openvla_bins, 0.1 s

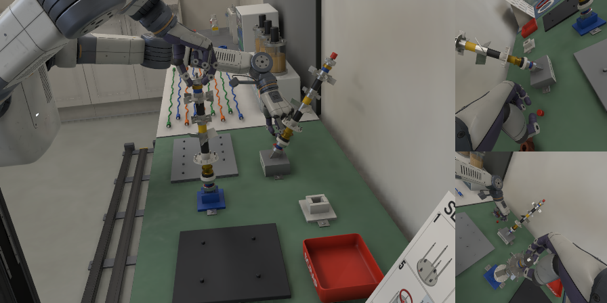R -70 -162 1020, 9 89 44, 93 -24 29, 20, tips 16 30 124, 24 68 125, 6 62 124, -10 43 56, -22 42 51. L 147 -47 1387, 9 90 43, -41 -37 83, 9, tips 17 -30 107, 18 -64 108, 7 -43 74, -10 -40 66, -21 -39 59. Camera 612, -9 -90 -43

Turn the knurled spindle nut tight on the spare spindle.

128 128 128 128 134 131 13 128 128 128 128 128 128 128 128 128 128 128 128 128 128 128 128 128 128 128 128 128 24 128 128 128 128 128 128 128 128 128 128 128 128 128 128 128
